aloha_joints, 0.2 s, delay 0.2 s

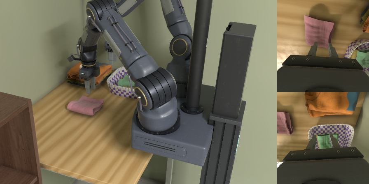R joints 15 32 -1 99 -27 46 -2, 461 -336 157, 0 0 -100, 7 -100 0, 45. L joints -36 66 -3 79 -16 47 46, 470 -104 104, 0 -4 -100, 0 -100 4, 37. Torso joints 551. Base. Camera -229 1159 866, 30 -83 -48, -93 -36 3
[-0.627, 1.147, -0.060, 1.371, -0.274, 0.819, 0.801, 0.34, 0.258, 0.552, -0.017, 1.733, -0.463, 0.807, -0.029, 0.41, 0.551, 0.000, 0.000, 0.000]

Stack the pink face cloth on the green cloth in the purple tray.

[-0.588, 0.971, -0.090, 1.619, -0.330, 0.728, 0.766, 0.38, 0.105, 0.602, -0.043, 1.769, -0.499, 0.776, 0.170, 0.43, 0.551, 0.000, 0.000, 0.000]
